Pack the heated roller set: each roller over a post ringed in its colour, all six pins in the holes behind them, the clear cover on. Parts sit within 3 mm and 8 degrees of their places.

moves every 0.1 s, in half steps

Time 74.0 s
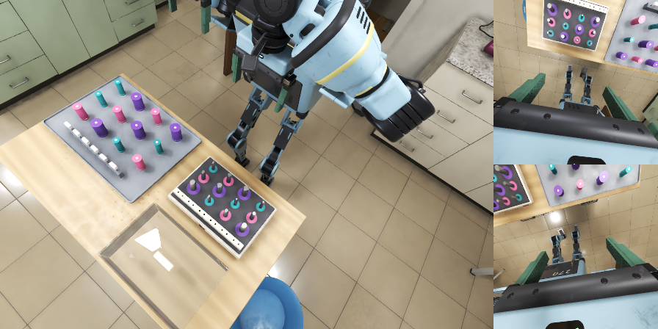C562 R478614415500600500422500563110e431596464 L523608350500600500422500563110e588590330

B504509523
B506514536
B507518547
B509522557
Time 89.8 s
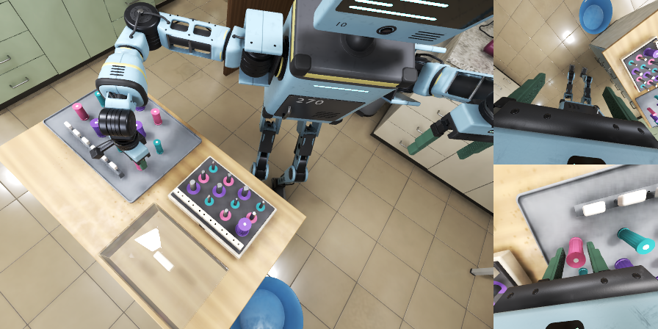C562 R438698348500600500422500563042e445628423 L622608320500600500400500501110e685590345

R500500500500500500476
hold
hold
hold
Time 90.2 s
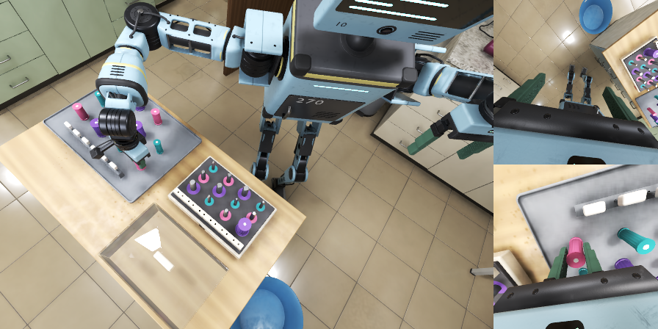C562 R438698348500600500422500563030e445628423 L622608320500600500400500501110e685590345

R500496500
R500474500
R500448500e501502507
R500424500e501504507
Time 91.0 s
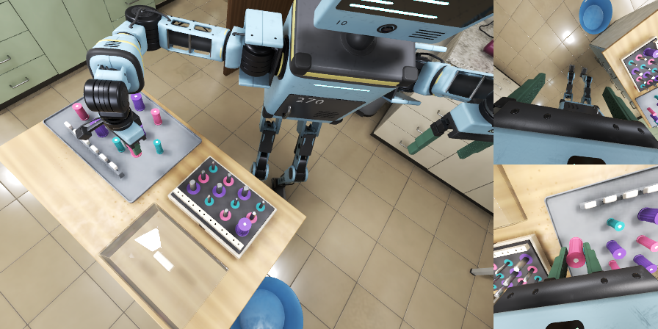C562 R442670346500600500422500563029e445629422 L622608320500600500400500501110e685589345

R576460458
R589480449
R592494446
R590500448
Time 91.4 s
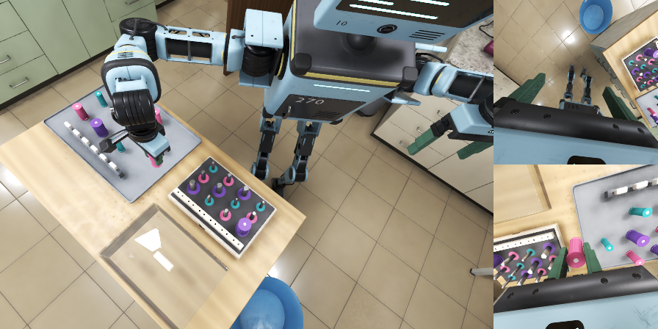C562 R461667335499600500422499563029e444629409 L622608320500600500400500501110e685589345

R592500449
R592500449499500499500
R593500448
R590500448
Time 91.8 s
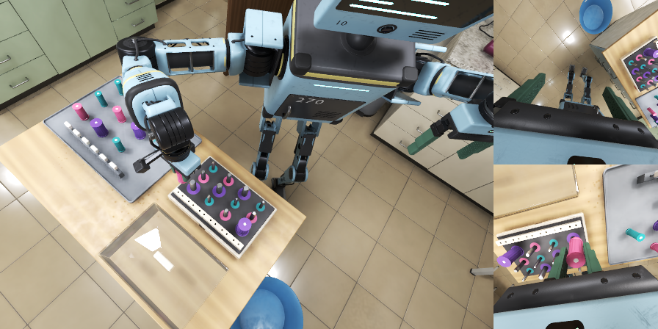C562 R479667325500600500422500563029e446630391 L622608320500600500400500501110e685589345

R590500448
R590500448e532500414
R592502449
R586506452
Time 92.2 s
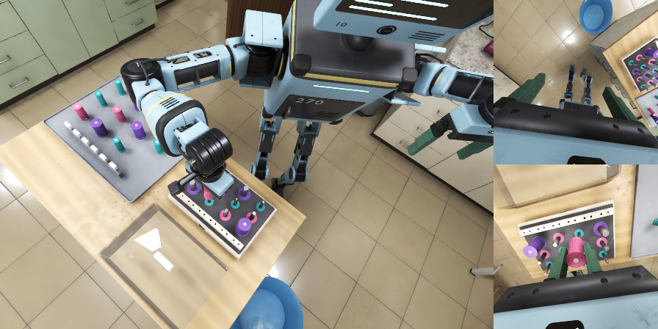C562 R501667312499600500422500563029e453631372 L622608320500600500400500501110e685590345

R579514456
R555524469
R532528482
R515520492
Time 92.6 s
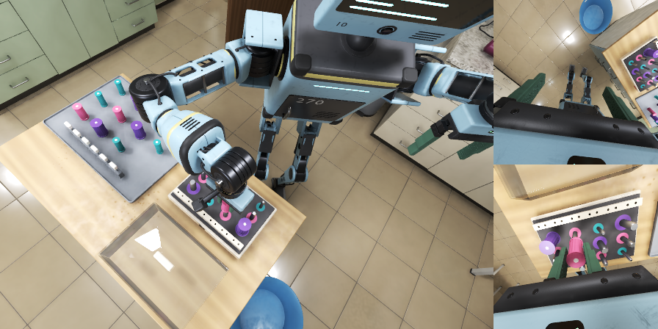C562 R511672306500600500422500563029e460633361 L622608320500600500400500501110e685590345

hold
hold
hold
R499512499
R500526497
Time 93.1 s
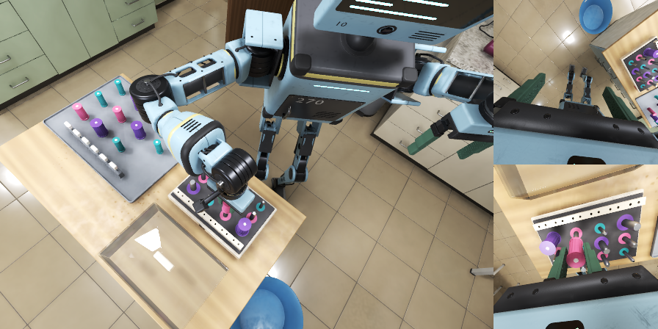C562 R511673305500600500422500563029e461634361 L622608320500600500400500501110e685590345

R499540499
R500548500
R500550500
R500546500e497510506
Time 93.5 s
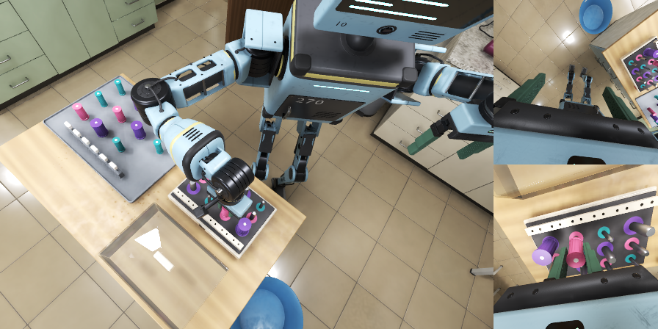C562 R511683305500600500422500563029e460638362 L622608320500600500400500501110e685590345

R500536500
R500526500
R500516500
hold
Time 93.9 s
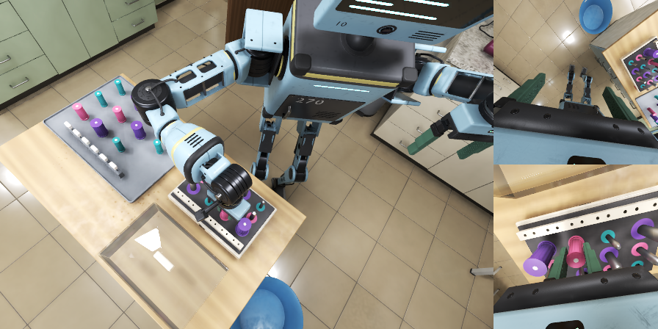C562 R511689305500600500422500563029e460639362 L622608320500600500400500501110e685590345

hold
R500502500500500500510
R500502500500500500509
hold
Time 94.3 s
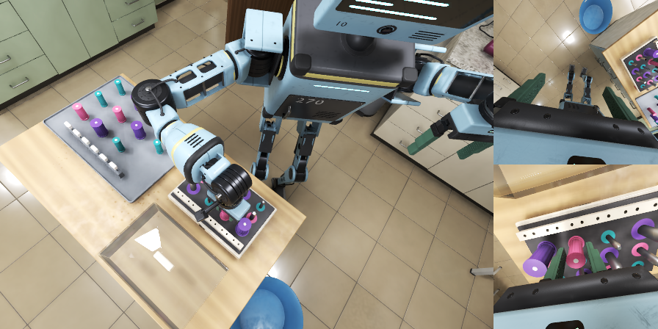C562 R511689305500600500422500563039e460639362 L622608320500600500400500501110e685590345

hold
R500484500
R500458500
R494434505
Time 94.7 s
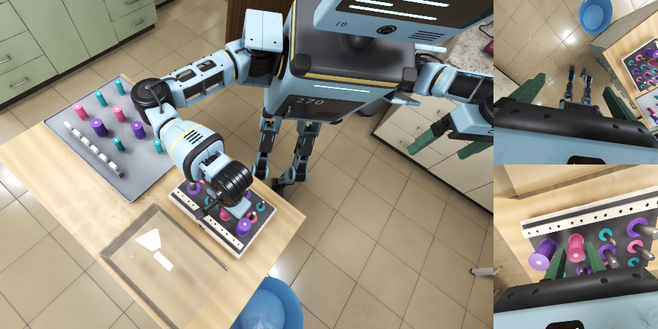C562 R511683305500600500422500563038e460638362 L622608320500600500400500501110e685590345

R482420519
R461430538
R438458559
R423484573500500500504
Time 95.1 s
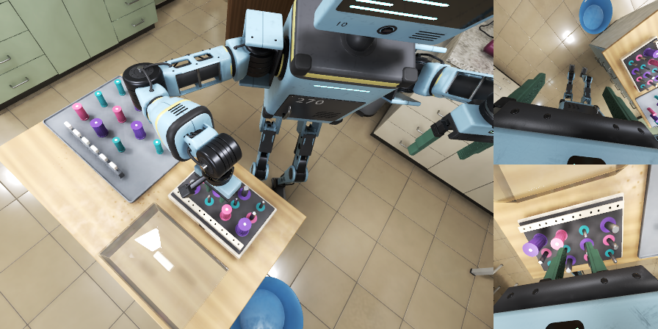C562 R501671315500600499422500563038e455633370 L622608320500600500400500501110e685590345

R420496578
R420500578501500499506
R420500578
R418502577501500501503
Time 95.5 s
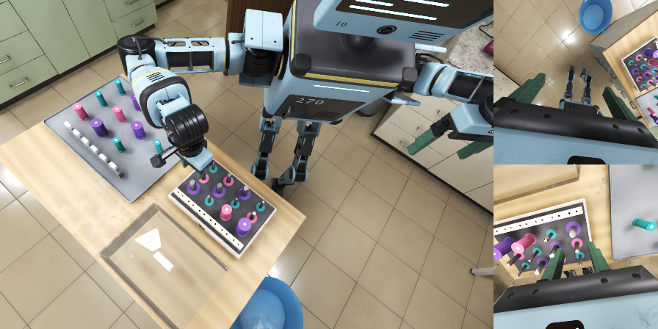C562 R484671332500600499422501563048e446631394 L622608320500600500400500501110e685590345

R420500578
R420500578
R420502575e503494611
R420510575
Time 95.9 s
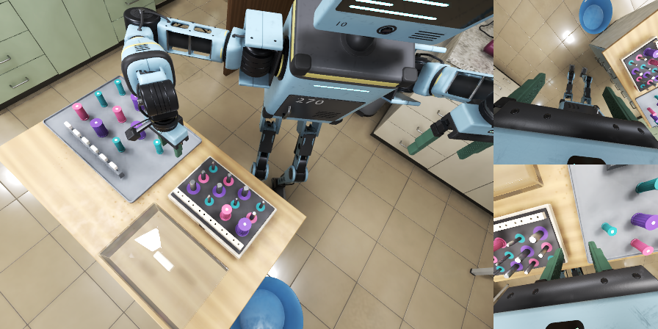C562 R466671349500600499422500563048e445628419 L622608320500600500400500501110e685590345

R421518574
R430538569500500500503
R444560554
R462566535
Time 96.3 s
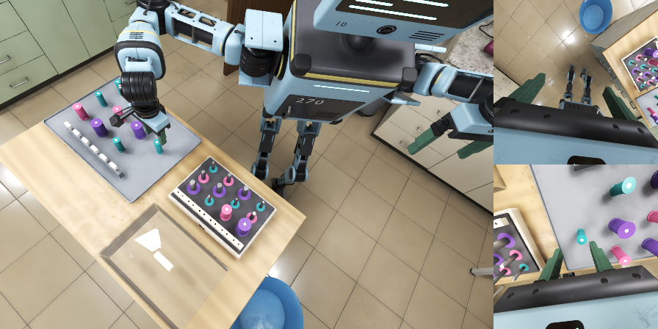C562 R453681363501600499422501563051e449627439 L622608320500600500400500501110e685590345

R482560516e506500516
R496542504e501506504
hold
R500502500
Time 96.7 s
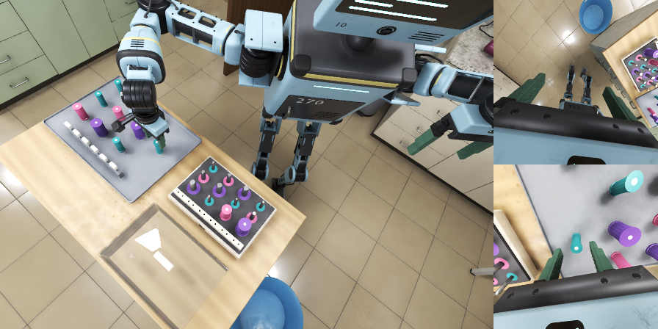C562 R451688364500600499422501563051e450627441 L622608320500600500400500501110e685590345

hold
hold
R500520500501502501495
R500540500501502501485
R500546500501500499500
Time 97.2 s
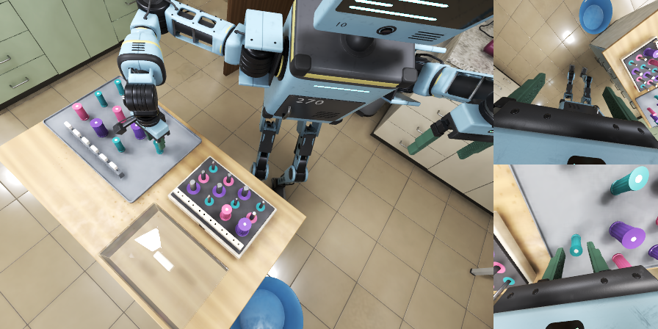C562 R451691364500600500422500563043e449627440 L622608320500600500400500501110e685590345

R500538500
R500522500
hold
hold
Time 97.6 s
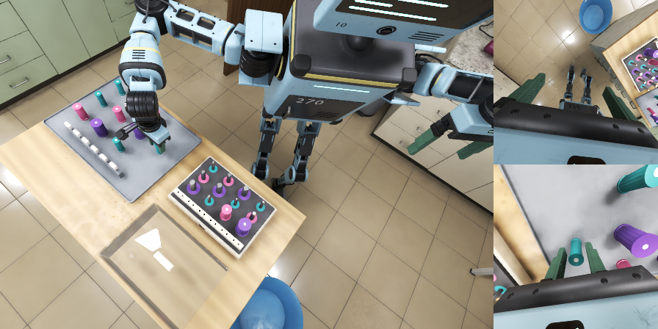C562 R451698364500600500422500563036e449627439 L622608320500600500400500501110e685590345

R500500500500500500476
R500500500
hold
hold
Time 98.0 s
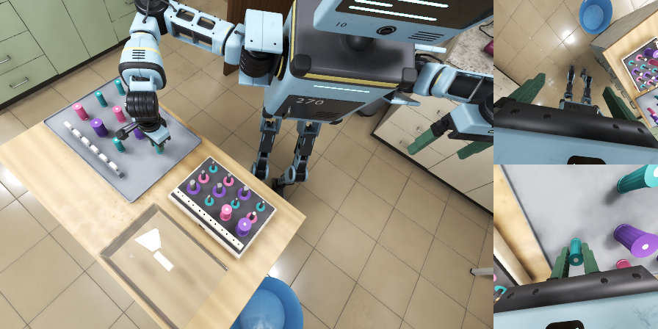C562 R451698364500600500422500563024e449627439 L622608320500600500400500501110e685590345

R500494500
R500472500
R500446500e502504509
R500420500e502508509
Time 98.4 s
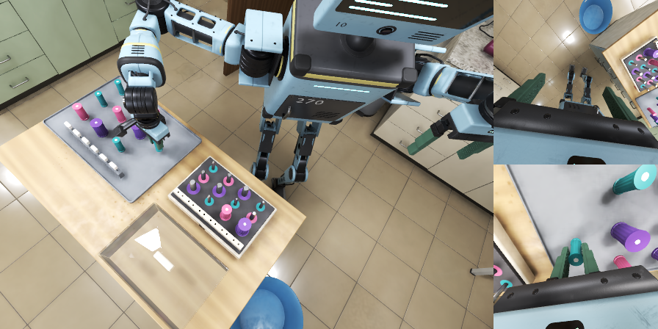C562 R451692364500600500422500563023e449627440 L622608320500600500400500501110e685590345

R503404497
R515404487
R531410469500500500500
R552438447
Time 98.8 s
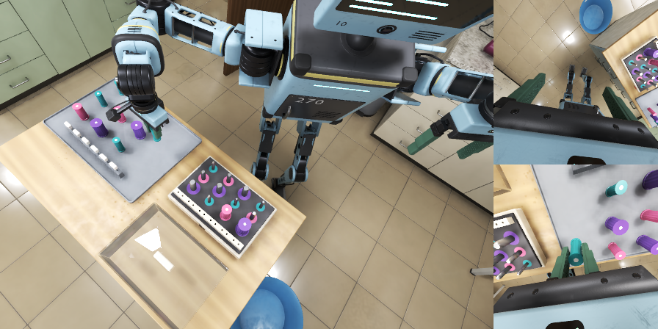C562 R455671361500600500422500563023e448627437 L622608320500600500400500501110e685590345

R568466430
R576488423
R579496420
R577500422
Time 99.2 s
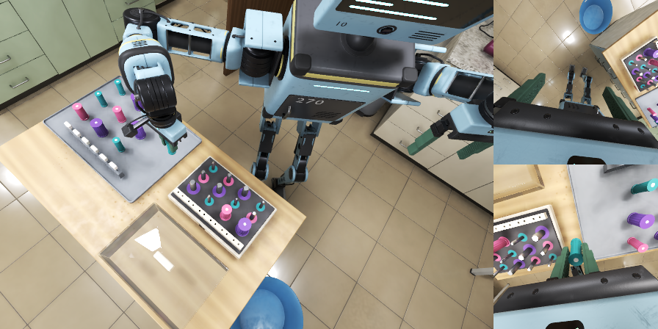C562 R470667345500600500422500563023e444628415 L622608320500600500400500501110e685590345

R577500422
R577500422
R577502422
R574508424e526510398
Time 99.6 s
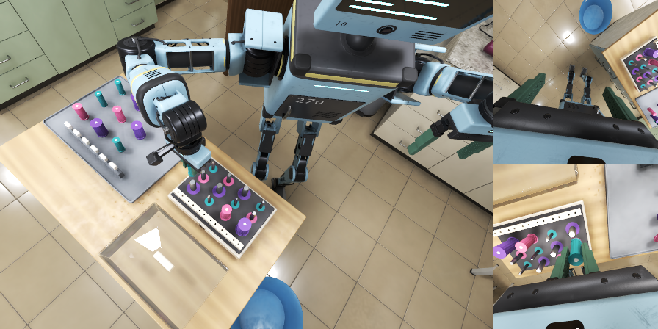C562 R487667328500600500422500563023e447632390 L622608320500600500400500501110e685590345

R567514431e530504411
R549522450
R530528470
R513520488
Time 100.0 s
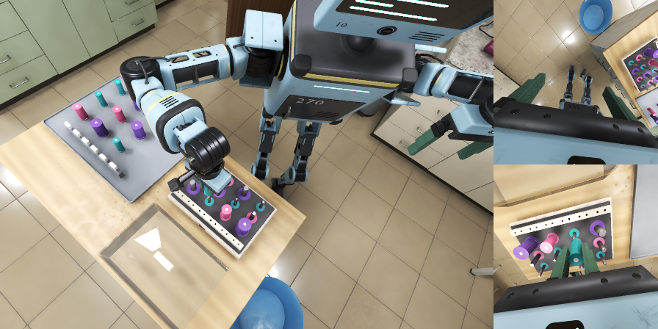C562 R498672316500600500422499563023e452633375 L622608320500600500400500501110e685590345

hold
hold
hold
R497512500
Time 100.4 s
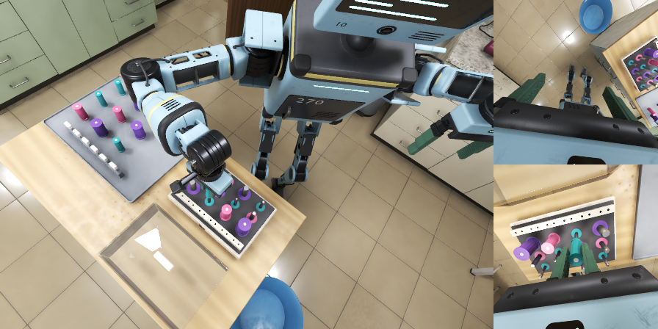C562 R498673316500600500422500563023e452634375 L622608320500600500400500501110e685590345

R497526500
R499538501
R500546500
R500548500
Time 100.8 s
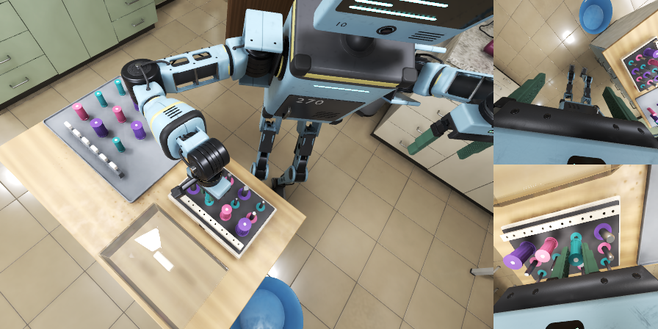C562 R498680316500600500422500563023e452636376 L622608320500600500400500501110e685590345

R500544500
R500536500
R500526500
R500514500
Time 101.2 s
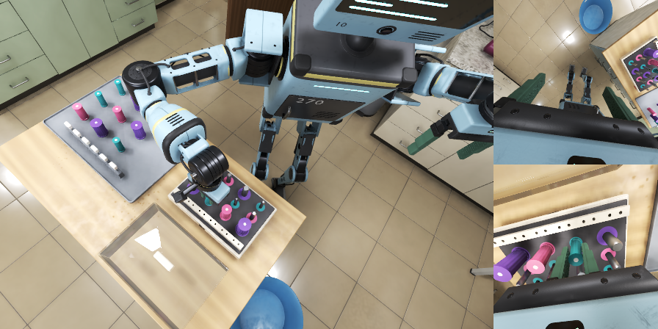C562 R498688316500600500422500563023e451638377 L622608320500600500400500501110e685590345

R500504500
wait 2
R500500500500500500510
R500500500500500500509
hold
